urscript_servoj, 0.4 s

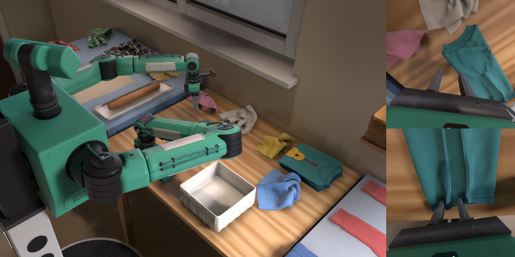R joints 86 16 -108 117 -102 74 -82, 395 12 25, -1 1 -100, 10 -100 -1, 32. L joints 82 19 -81 61 87 -86 -4, 747 101 116, 0 -15 -99, -70 -70 11, 40. Torso joints 569. Base. Camera -236 -945 1114, 53 58 -62, 74 -68 0
servoj([1.4994, 0.2754, -1.8853, 2.0471, -1.7879, 1.2970, -1.4285]) # right
rq_move(181) # right
servoj([1.4299, 0.3296, -1.4150, 1.0635, 1.5099, -1.5019, -0.0638]) # left
rq_move(163) # left
set_torso([0.569])
set_base([0.000, 0.000, 0.0000])

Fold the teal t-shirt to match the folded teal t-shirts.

servoj([1.5445, 0.3050, -1.8575, 2.0749, -1.7344, 1.3145, -1.4377]) # right
servoj([1.4226, 0.3288, -1.4179, 1.0616, 1.5063, -1.4941, -0.0654]) # left
set_torso([0.575])
